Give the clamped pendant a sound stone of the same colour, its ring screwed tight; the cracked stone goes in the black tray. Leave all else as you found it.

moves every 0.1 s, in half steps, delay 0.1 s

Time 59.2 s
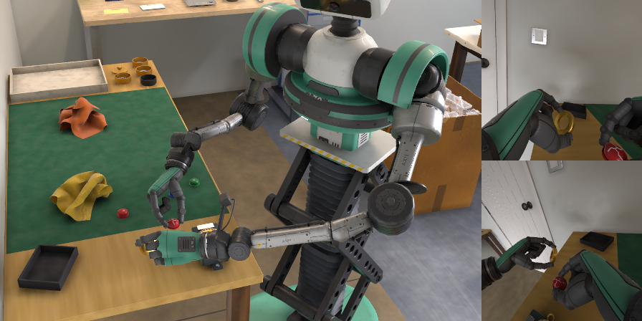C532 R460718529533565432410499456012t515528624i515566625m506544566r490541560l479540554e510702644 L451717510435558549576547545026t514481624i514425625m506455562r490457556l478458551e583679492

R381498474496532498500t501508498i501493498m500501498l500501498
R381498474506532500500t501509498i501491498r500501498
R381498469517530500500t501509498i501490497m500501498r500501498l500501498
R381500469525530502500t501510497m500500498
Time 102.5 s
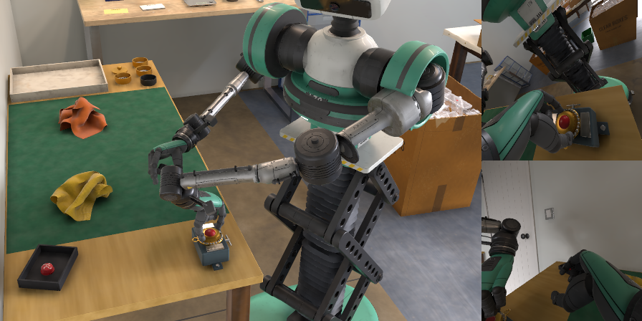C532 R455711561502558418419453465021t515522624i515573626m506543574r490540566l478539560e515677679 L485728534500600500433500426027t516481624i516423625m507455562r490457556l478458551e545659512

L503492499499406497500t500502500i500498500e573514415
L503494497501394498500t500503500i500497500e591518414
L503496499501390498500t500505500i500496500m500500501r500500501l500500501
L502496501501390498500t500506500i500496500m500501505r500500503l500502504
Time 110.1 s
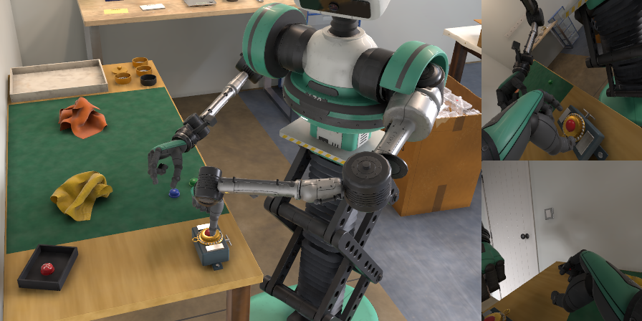C532 R455711561502557418419453465021t515522624i515573626m506543574r490540566l478539560e515677679 L488719533492600506502506400037t516489624i515417626m507456568r490459560l478459553e570660487

L551478475530450532500r500499503e650522470
L550480477530450532500r500500502l501501503
L550482477530452532500
L550482477530452532500r500500501
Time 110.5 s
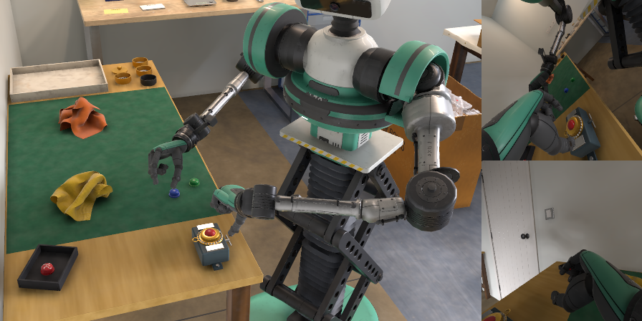C532 R455711561502558418419453465021t515522624i515573626m506543574r490540566l478539560e515677679 L497714528466592520531531410038t515490624i515417626m507456574r490460565l479461558e600665480

L549484479528452531500l500500501
L549486481529452529500
L548486483529454529500e610524558
L545488486526456528500e596528567
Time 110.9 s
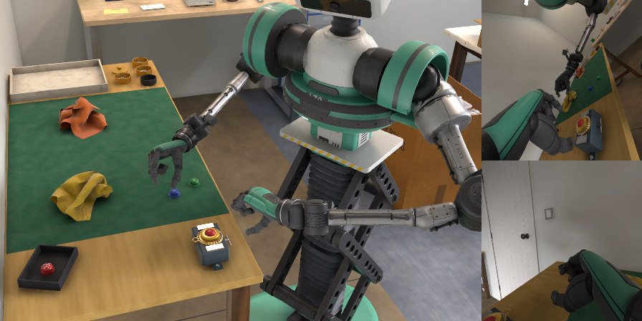C532 R455711561502557418419453465021t515522624i515573626m506543574r490540566l478539560e515677679 L506709525440576523548558434038t515490624i515417626m507456574r490460566l479461559e627669486

L539492488523460524500e582538581
L530494490518468518500e562542581
L520496493514478514500e542538573
L510498496507488509500e521528549
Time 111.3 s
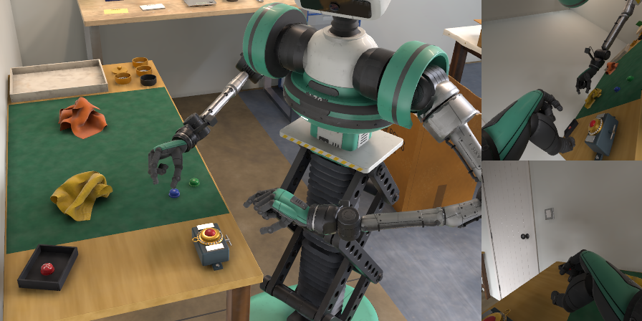C532 R455711561502557418419453465021t515522624i515573626m506543574r490540566l478539560e515677679 L513705521422561516551576460038t515490624i515417626m507456574r490460566l479461559e644676500

hold
hold
hold
hold
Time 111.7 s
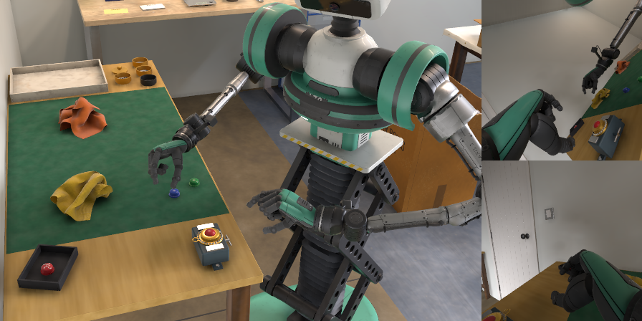C532 R455711561502558418419453465021t515522624i515573626m506543574r490540566l478539560e515677679 L515705521419557514550579465038t515490624i515417626m507456574r490460566l479461559e647679506

hold
hold
hold
hold
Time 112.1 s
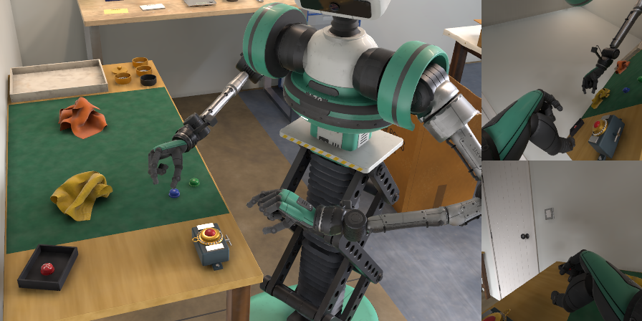C532 R455711561502558418419453465021t515522624i515573626m506543574r490540566l478539560e515677679 L515705521419557514550579465038t515490624i515417626m507456574r490460566l479461559e647679506

hold
hold
hold
hold
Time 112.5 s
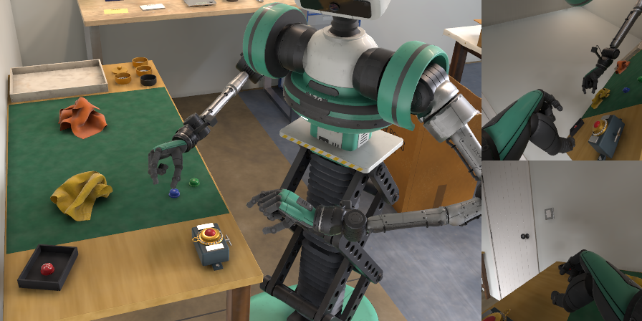C532 R455711561502558418419453465021t515522624i515573626m506543574r490540566l478539560e515677679 L515705521419557514550579465038t515490624i515417626m507456574r490460566l479461559e647679506

done
